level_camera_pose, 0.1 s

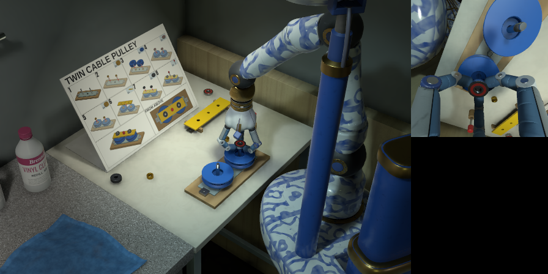R 98 1060 1264, 0 100 0, -78 0 62, 24, tips 0 -22 132, 16 9 131, -17 9 131. Base. Camera 1130, 0 63 78, 100 0 0
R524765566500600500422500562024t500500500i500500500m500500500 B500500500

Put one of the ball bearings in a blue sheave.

R525766566500600500422500562009t500507496i493494495m508495495
